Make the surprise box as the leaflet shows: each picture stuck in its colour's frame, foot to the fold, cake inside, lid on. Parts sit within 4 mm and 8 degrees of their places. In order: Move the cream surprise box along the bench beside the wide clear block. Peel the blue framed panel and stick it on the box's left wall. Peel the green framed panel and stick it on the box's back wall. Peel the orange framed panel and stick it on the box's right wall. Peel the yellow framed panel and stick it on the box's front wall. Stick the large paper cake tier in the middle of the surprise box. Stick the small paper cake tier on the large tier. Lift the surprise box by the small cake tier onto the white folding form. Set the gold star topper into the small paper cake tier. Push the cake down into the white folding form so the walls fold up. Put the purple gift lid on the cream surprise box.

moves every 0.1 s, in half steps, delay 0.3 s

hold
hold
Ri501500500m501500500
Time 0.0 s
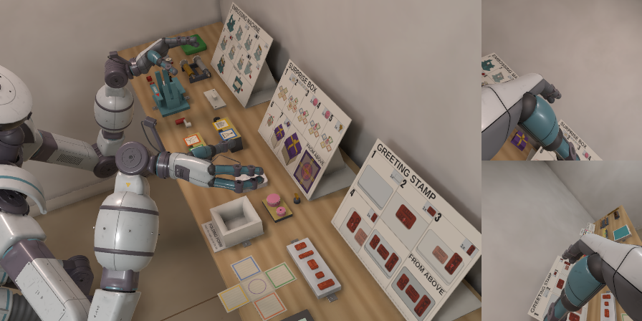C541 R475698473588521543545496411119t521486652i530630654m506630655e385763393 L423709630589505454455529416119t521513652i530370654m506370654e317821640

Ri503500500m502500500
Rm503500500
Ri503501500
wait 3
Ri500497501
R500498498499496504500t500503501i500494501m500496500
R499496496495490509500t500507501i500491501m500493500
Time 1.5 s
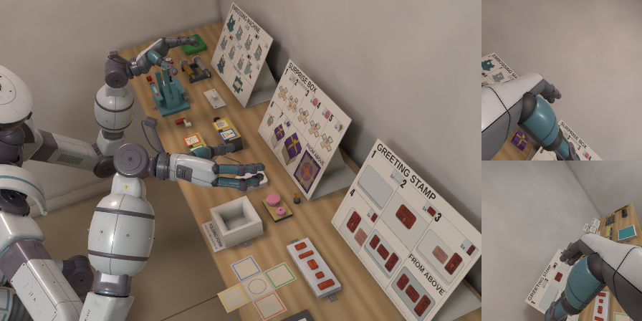C541 R475700472578533553557495418102t522497653i534617655m509620654e380758387 L423709630589505454455529416119t521513652i530370654m506370654e317821640

R497594492453440528500t500510500i500496500m500495500e475484479
R497598494450440523500t500503500i500496500m500495500
R498606496448440517500t500502500m500496500
R498610498447440511500i500498500m500498500
R494616499446442505500t500509499i500495499m500496499
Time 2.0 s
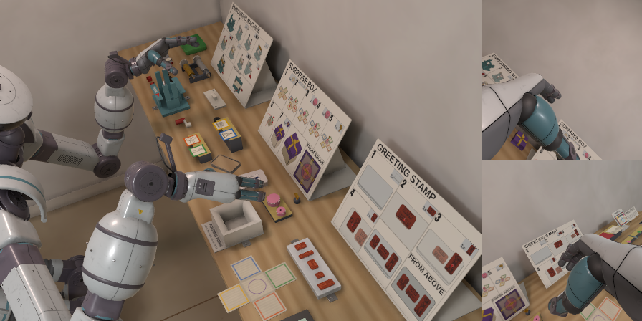C541 R472719471533571562590495458070t522513653i534602655m509604655e372758381 L423709630589505454455529416119t521513652i530370654m506370654e317821640

R492622501446444501500t500501500i500499500m500499500
R490624501449446496500t500504500i500498500m500497500
R490622501455450494500t500497500i500502500m500501500
R490612501465458492500
R492592501475470491500t500498500
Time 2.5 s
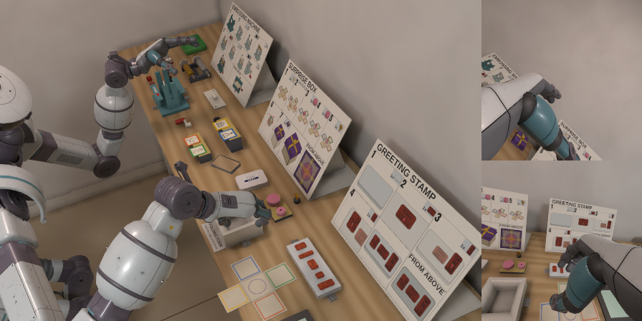C541 R469749469500595530600497509059t522519653i534597654m509599654e370752378 L423709630589505454455529416119t521513652i530370654m506370654e316821639

R496560499485482494500
R498534500492492497500
R500512500
hold
hold
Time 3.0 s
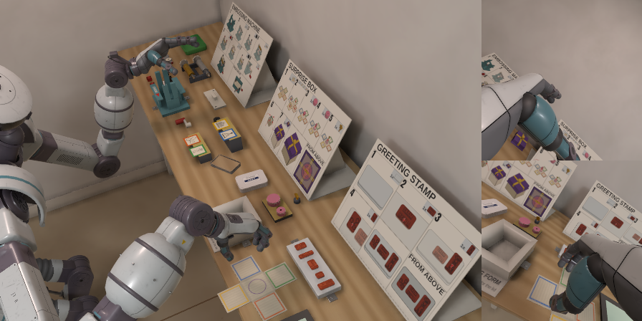C541 R467774468501600502591499541063t521516653i534599654m509600654e367753377 L423709630589505454455529416119t521513652i530370654m506370654e316821640

hold
R500512500500498500500
R500524498
R499542496
R499550494e483520494
R497554494500498500500e485520496
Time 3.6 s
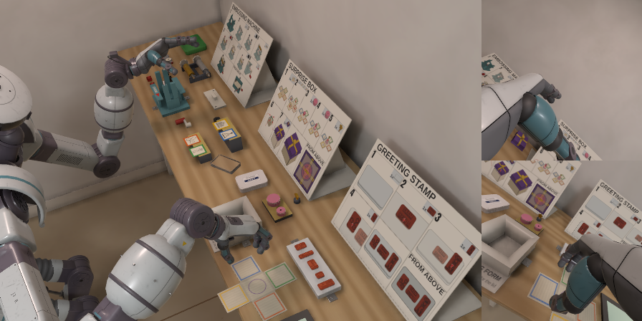C541 R468776468501600500591499542063t521516653i534599654m509600654e367754377 L423709630589505454455529416119t521513652i530370654m506370654e316821639

R500546498e488522498
R500534500e492514499
R500524500
R500514500
R500510500
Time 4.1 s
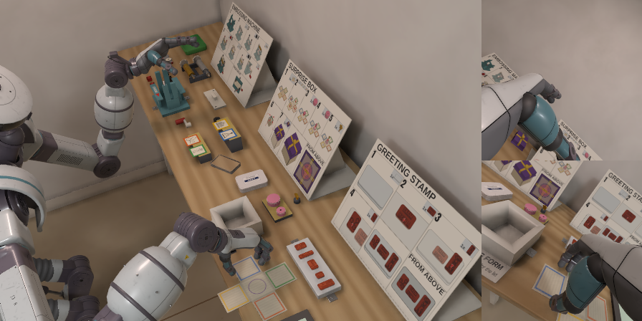C541 R467788467501600500590499544063t521516653i534599654m509600654e364757376 L423709630589505454455529416119t521513652i530370654m506370654e317821640

hold
hold
R500506500
R500510500
hold
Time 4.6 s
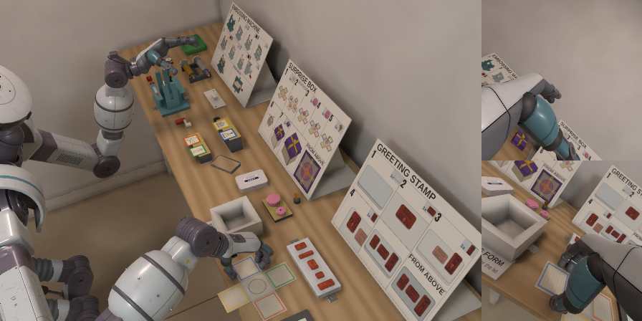C541 R467791467501600500590499544063t521516653i534599654m509600654e363759376 L423709630589505454455529416119t521513652i530370654m506370654e316821639

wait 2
Rt500504500i500497500m500497500
Rt500507500i500493500m500494500
Rt500511500i500490500m500490500
Rt500512500i500489500m500489500
Rt500512500i500496500m500496500
Ri500496500m500496500
Rt500505499i499500500m500498500
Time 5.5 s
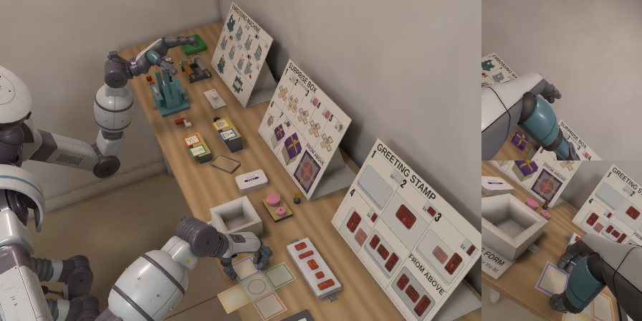C541 R467791467500600500590500544056t521518653i534594654m509594654e363759376 L423709630589505454455529416119t521513652i530370654m506370654e316821639

Rt501510498i499497500m500495499
Rt501515497i499496499m500493498
hold
Rt501515498m500494498
hold
hold
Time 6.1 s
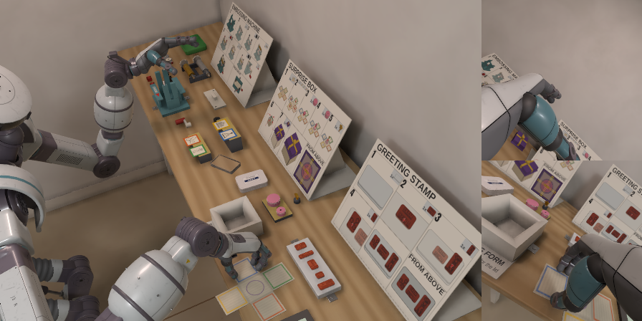C541 R467791467500600500590500544047t521521653i533586654m509590655e363759376 L423709630589505454455529416119t521513652i530370654m506370654e316821639

hold
R502506500
R502500500
R502490502
R502480502
R500460502502502498500
R499436504500504500500
R496422513500506500500e524492511
R493420527500508500500e535508522
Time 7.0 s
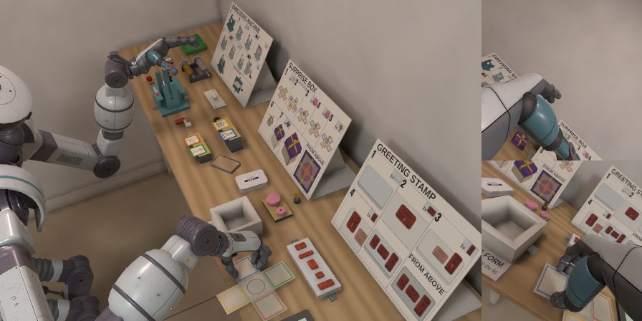C541 R467789467501600500590499543047t521522653i533587654m509591655e364758376 L423709630589505454455529416119t521513652i530370654m506370654e316821640

R489430540500510500500e545520533
R485440554500512500500
R479454571500516500500
R473470590500520500500
R469480607498522500500
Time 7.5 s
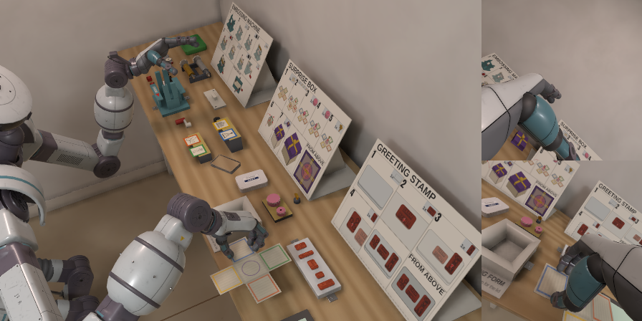C541 R466772471501600501592499538047t521522653i533587654m509591655e370757380 L423709630589505454455529416119t521513652i530370654m506370654e317821640

R467490617498526500500
R465496621498530500500
R463498622500532500500
R461500622500532500500e584522632
R464500614498530500500e576480607
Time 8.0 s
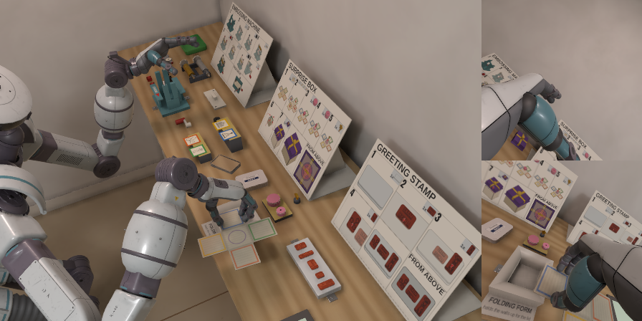C541 R460765494501600500598499521047t521522653i533587654m509591655e389768399 L423709630589505454455529415119t521513652i530370654m506370654e317821639

R470500599498526500500e565430566
R476500582500522500500e553400538
R477500574500518500500e545392535
R475502576500518502500e544390545
R476502582502520502500e542392557
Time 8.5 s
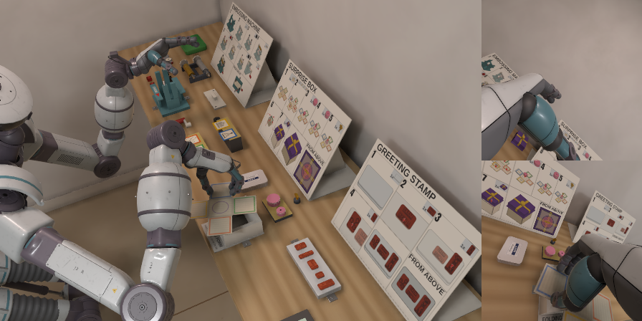C541 R451765523502600500600498494047t521522653i533587654m509591655e410768426 L423709630589505454455529415119t521513652i530370654m506370654e317821640

R473506590502520502500e540400576
R472510598500520500500e537404596
R470520597500518500500e531426599
R475532584500516500500e522442590
R482546561502512502500e512458565
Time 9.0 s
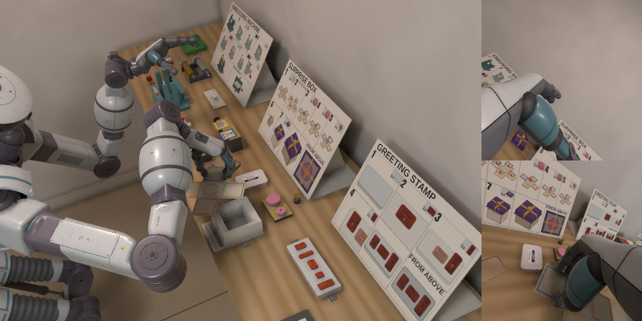C541 R445765543501600500597499477047t521522653i533587654m509591655e421741439 L423709630589505454455529415119t521513652i530370654m506370654e317821640

R492554535502508500500e505458536
R497558510e500464512
R502550498500502500500e498468500
R501540494e498478498
R501524496e498478496
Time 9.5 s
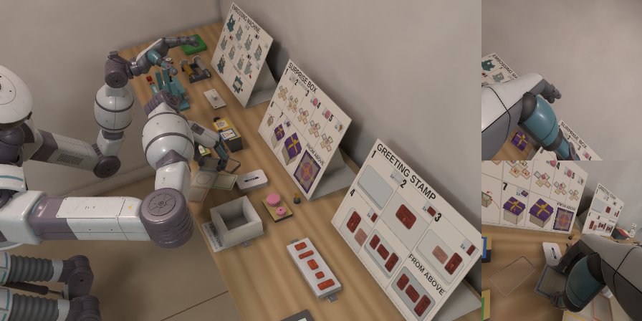C541 R440775562501600499594499465047t521522653i533587654m509591655e426726458 L423709630589505454455529415119t521513652i530370654m506370654e317821639

R500512498e498482498
Re498488500
R500500500 Le500500500
hold
hold
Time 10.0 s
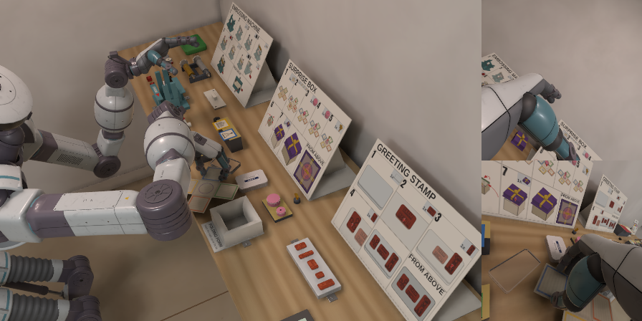C541 R441783561501600499593499464047t521522653i533587654m509591655e426720458 L423709630589505454455529416119t521513652i530370654m506370654e317821640

hold
hold
R500506500500502500500e500492502
R502514502500504502500e499482508 Le500500500
R504526503498506502500e500478514
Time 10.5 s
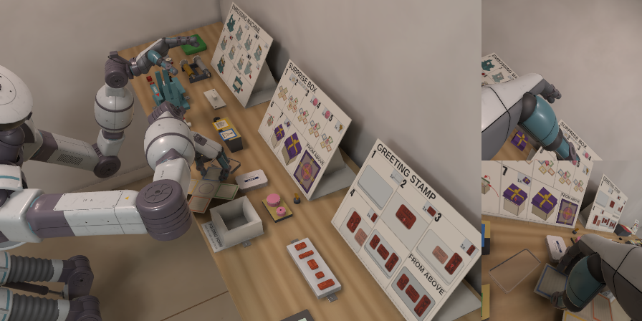C541 R441783561501600499593499464047t521522653i533587654m509591655e426720458 L423709630589505454455529416119t521513652i530370654m506370654e317821640

R505528505498506502500e500486518
R502532504 Le498502500
R502522502
R500516500
R500506500
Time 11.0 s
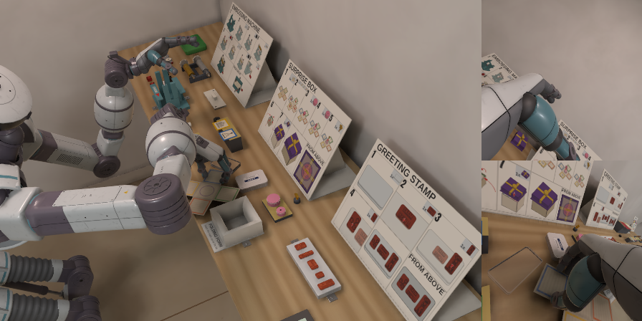C541 R441788562500600499592500461047t521522653i533587654m509591655e426717461 L423709630589505454455529416119t521513652i530370654m506370654e316821639

hold
hold
hold
hold
R500504500
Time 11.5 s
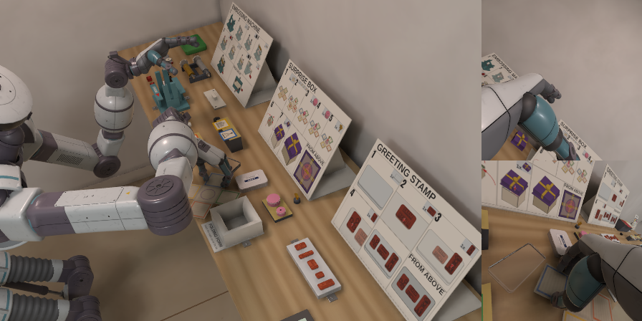C541 R441791562500600498592500460047t521522653i533587654m509591655e426719461 L423709630589505454455529416119t521513652i530370654m506370654e317821640

R500508500
hold
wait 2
Rt501512498i500497499m500494498
R500502500t501505499i500503500m500500499
R500500500t501497500i500510501m500506500
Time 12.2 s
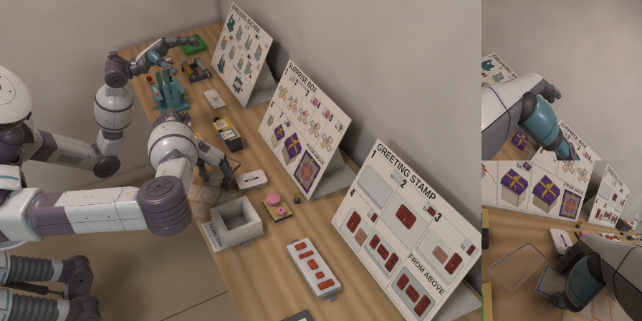C541 R441792562499600499592500460047t521522653i533587654m509591655e426719461 L423709630589505454455529416119t521513652i530370654m506370654e317821640

R500498500t500494500i500512501m500508500
R500494500t500492500i501511500m500507500
R500490500t500495500
R500476500t500498500i500501500m500501500e498476496
R500466500e496460499
R500472500e494464501
hold
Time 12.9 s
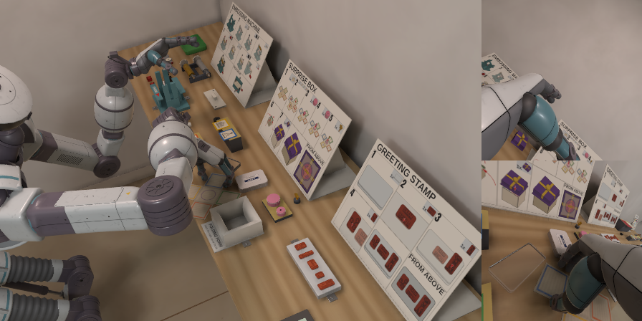C541 R441791562500600499592500460064t521516653i534600654m509600654e426719461 L423709630589505454455529416119t521513652i530370654m506370654e317821640

R502498500
hold
hold
hold
R501490504t500503500i500498500m500498500 L495496505504502503500
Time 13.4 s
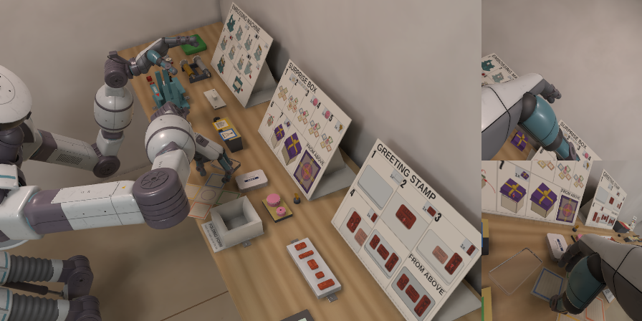C541 R441786562500600499592500460064t521516653i533600655m509600654e425713461 L423709630589505454455529416119t521513652i530370654m506370654e316821640

R501476510500496498500t500506500i500495500m500495500 L487492512511504509500
R501456526499488494500t500509500i500491500m500492500 L472494530524506517500
R502440544497480490500t500511500i500490500m500490500 L457504544536510526500e434432615
R504430566496470486500t500501500i500499500m500499500e495456537 L443520558549514536500e435436603
R508428582498460484500t500498500i500499500m500499500e493452541 L434536563558516541500e427438590
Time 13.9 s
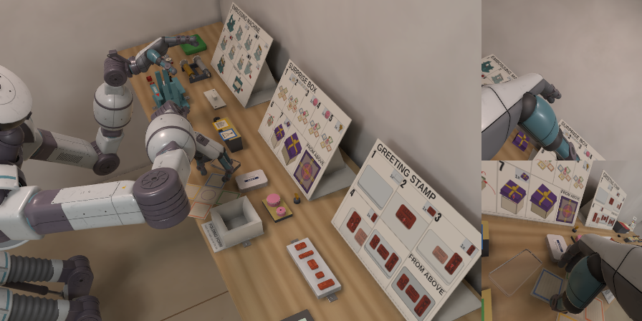C541 R442783563500600498592499462057t521519653i533597655m509597654e425711462 L422708631588510453452531418119t521514652i530370654m506370654e313816648

R512436593499452480500t500499500i500497500m500498500e493458543 L432552565566518542500e401432591
R511444603501448478500t500504500m500495500e495468541 L432562565568518542500e375422597
R510460610503446475500e497482539 L430570566570518539500e369424581
R512472611505444475500t500501500m500499500e500494530 L430574564569518537500e375430562
R512492595505450477500t501506499i500496499m500497499e503506520 L433580561569518535500
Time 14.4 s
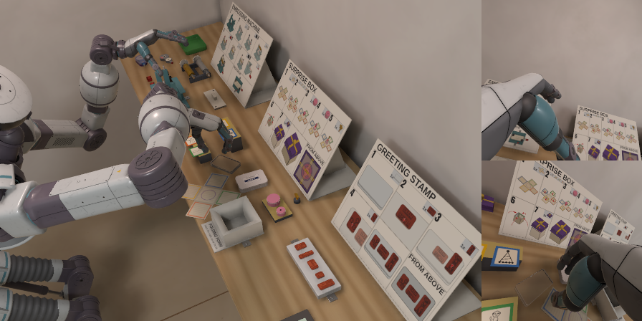C541 R444768579512599498599488488048t521523653i533590655m509591654e424702470 L408717644575551458435546440119t521514652i530370654m506370654e297804668

R512504577506460483500t500501500i500499500m500499500e504512514 L435580557567516534500
R508512549507474489500 L442574550560516529500
R505512526505484493500t500500501i500502500 L451560541551514522500
R501508510 L467542528536508514500
Rt500501500 L482526516521504509500
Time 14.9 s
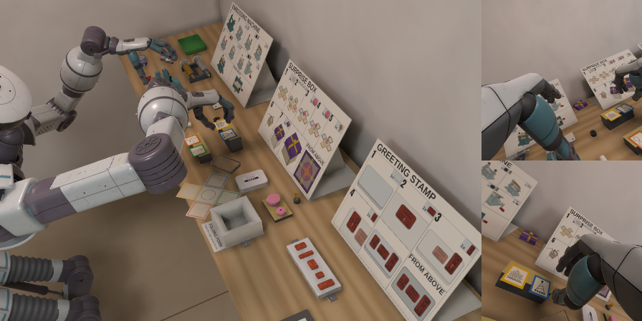C541 R448762605530595508591469529036t522529653i533585654m509586654e424700479 L390737662549587492414547480119t521514652i530370654m506370654e267788683

L493512507
hold
L500500500500500500500
hold
hold
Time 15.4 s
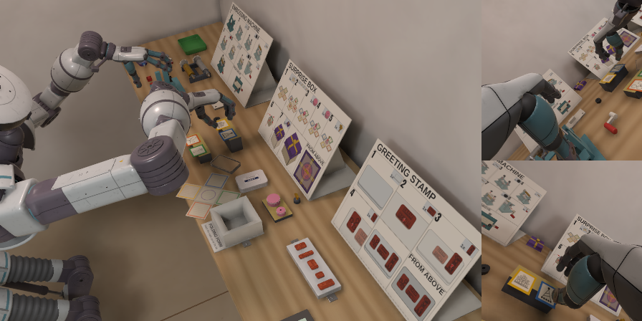C541 R449763608532594512587466535037t522529653i533587654m509587654e424702479 L382747669540591515408540499119t521514652i530370654m506370654e253783684

R500510500
R498522500
R496538499500498500500
R496546499e504522503
R502542500e504518501
R506530503
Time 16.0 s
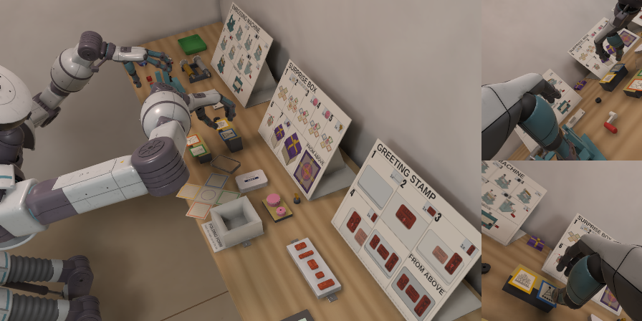C541 R449765608532594512587466535037t522529653i533587654m509587654e425704479 L382747669540591515408540499119t521514652i530370654m506370654e253783684

R511518505
R511516505
R511508505
R506504503
hold
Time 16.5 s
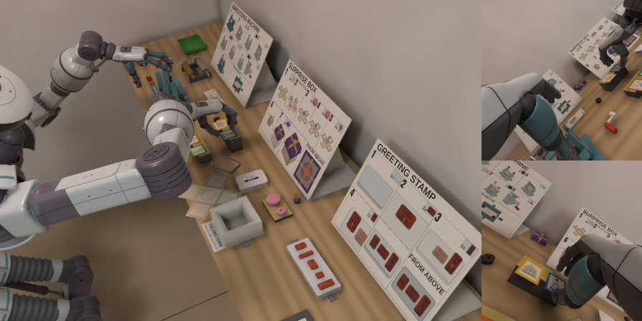C541 R449774609532594513587466535037t522529653i533587654m509587654e426708480 L382747669540591515408540499119t521514652i530370654m506370654e253783685

hold
R504502501
R506502503
R506500503
R506498503
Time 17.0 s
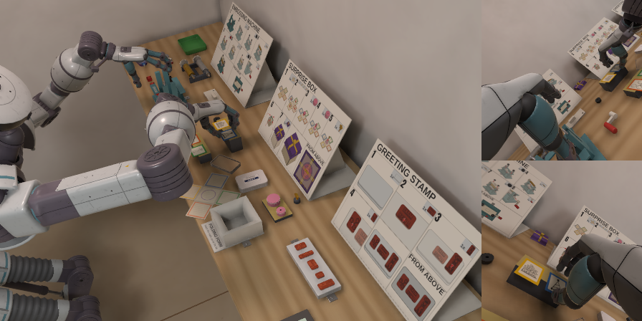C541 R450775609532594513587466535038t521529653i533587654m509587654e426709480 L382747669540591515408540499119t521514652i530370654m506370654e253783684

R504496501
R502494502t500502500
R502498500
R500504500
R500510500
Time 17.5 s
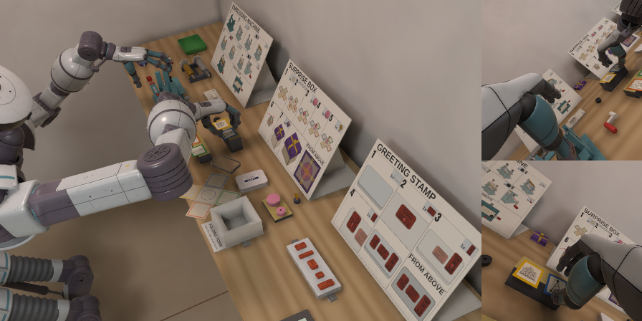C541 R452774610532594513587466535038t521529653i533587654m509587654e426709481 L382747669540591515408540499119t521514652i530370654m506370654e253783684

R500512500e500502502
R500510500t500499500e500498500
R500506500
hold
hold
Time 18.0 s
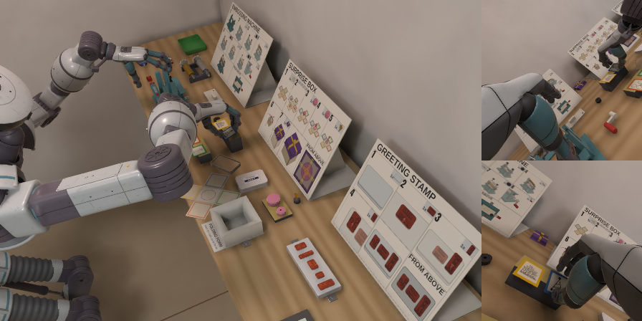C541 R452776610532594513587466535037t521530653i533587654m509587654e426710481 L382747669540591515408540499119t521514652i530370654m506370654e253783684

hold
Ri500499500m500498500
Rt500501500i500496500m500495500
hold
Ri500496500m500495500
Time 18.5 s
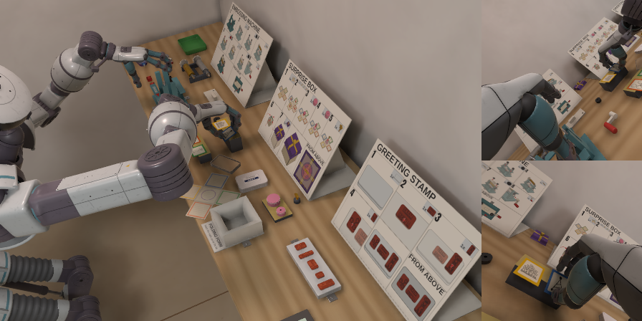C541 R452776610532594513587466535038t521529653i533587654m509587654e426710481 L382747669540591515408540499119t521514652i530370654m506370654e253783684

Ri500496500m500495500
Ri500496500
Rt500503499i500501500m500498499
Rt500505499i500501500
hold
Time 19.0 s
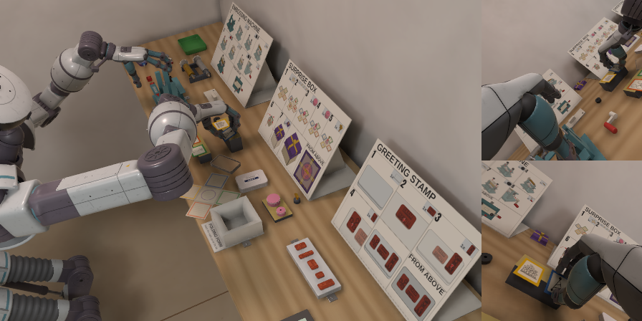C541 R452776610532594513587466535033t521529654i533581654m509582655e426710481 L382747669540591515408540499119t521514652i530370654m506370654e253783684

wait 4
R500496500
R500490498500498500500
R497482490500494502500
R495478476501486504500
R491474443499470510500e493484396
R487476413496452517500e483482351
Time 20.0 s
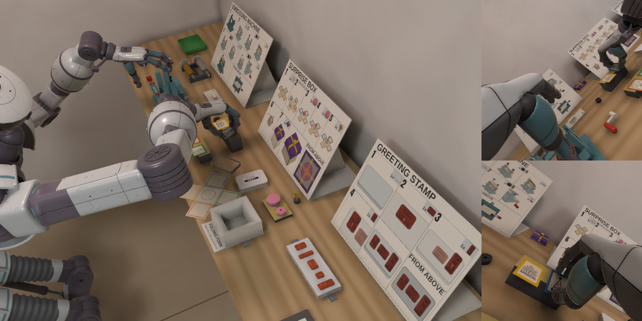C541 R452775610532594513587466536033t521530653i533582654m509583655e426709481 L382747669540591515408540499119t521514652i530370654m506370654e253783684

R484486389495440521500e472490326
R481500383493434523500e462498331
R480516394493438521500e460494360
R482526410492446517500e463488398
R484534421494452515500e470500425
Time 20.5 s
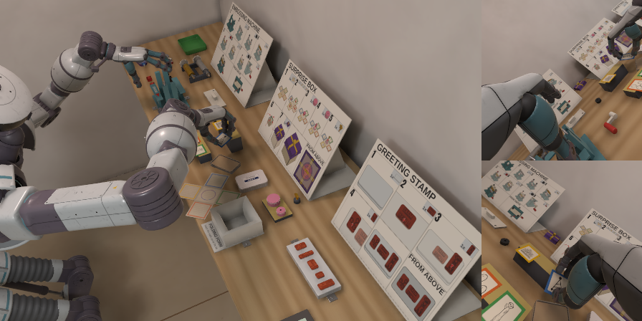C541 R447771592516597518572476565033t521530653i533581654m509583655e423706454 L382747669540590515409541499119t521514652i530370654m506370654e253783684

R487550427492456513500e480524442
R490558435494462513500e488538457
R492552457495474509500e495532474
R495536478497486504500
R497516494
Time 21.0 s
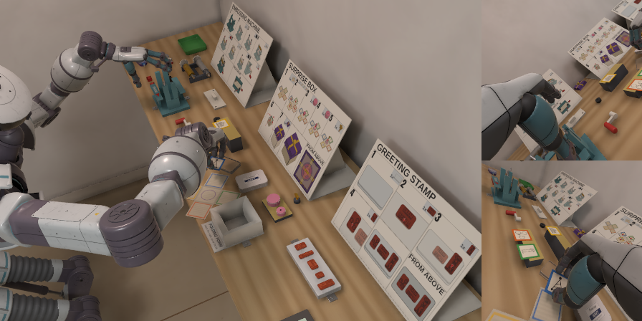C541 R442779570497599514539488591033t521530653i533581654m509583655e414707429 L382747669540591515409540499119t521514652i530370654m506370654e253783684

hold
hold
hold
R502506500500502500500
R502512500500506500500
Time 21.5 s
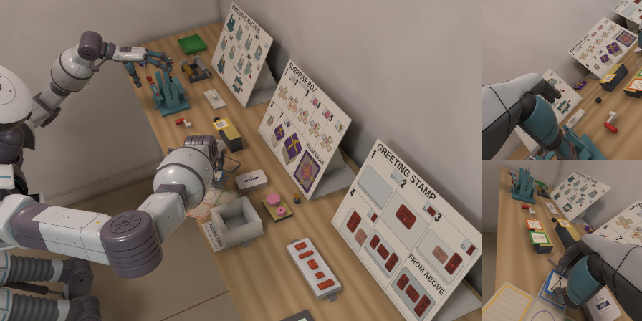C541 R441785566493599512531491595033t521530653i533581654m509583655e414711426 L382747669540591515408540499119t521514652i530370654m506370654e253783684

R502520500500508498500
R502522500499506496500
R502518500500504498500
R502510500
R500504500
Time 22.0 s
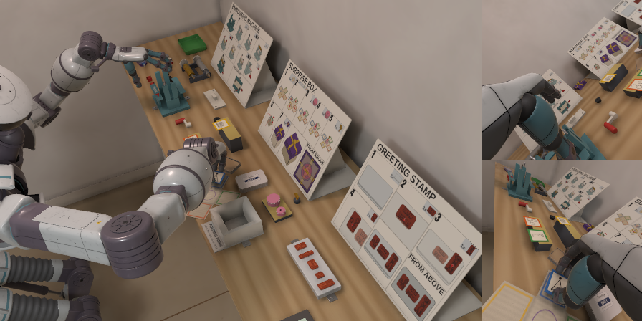C541 R442788566495599512535491593033t521530653i533581654m509583655e414712426 L382747669540591515408540499119t521514652i530370654m506370654e253783684

hold
hold
hold
Rt499496500i499502500m500499500
Rt500496500m500499500
Rm500501500
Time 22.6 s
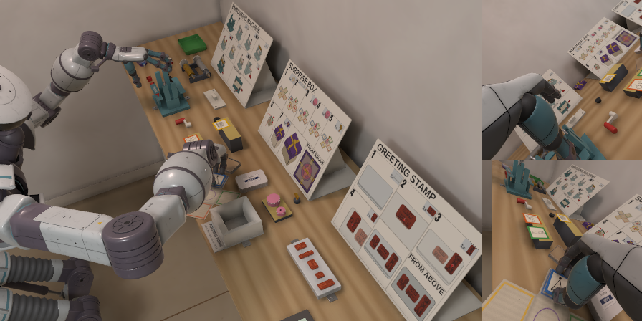C541 R442790566495599512536491593033t521530653i533581654m509583655e414713426 L382747669540591515408540499119t521514652i530370654m506370654e253783684

Rt500496500i499502500
hold
Rt499496500i499502500
Ri499502500m499501500
hold
Rm499501500
